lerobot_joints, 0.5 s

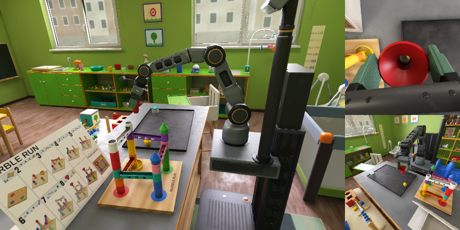R joints -9 18 88 2 48 -5, 598 88 276, 42 9 -91, 21 -98 0, 77. Torso joints 444. Base. Camera 144 996 624, 24 -89 -40, -97 -24 -4
{"j1.pos": -8.7, "j2.pos": 18.4, "j3.pos": 88.5, "j4.pos": 2.3, "j5.pos": 48.0, "j6.pos": -4.6, "grip.pos": 82, "t1.pos": 444.2, "forward.pos": 0.0, "left.pos": 0.0, "turn_left.pos": 0.0}

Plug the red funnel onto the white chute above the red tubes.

{"j1.pos": -21.2, "j2.pos": 19.5, "j3.pos": 79.3, "j4.pos": 1.8, "j5.pos": 56.0, "j6.pos": -3.1, "grip.pos": 72, "t1.pos": 444.2, "forward.pos": 0.0, "left.pos": 0.0, "turn_left.pos": 0.0}
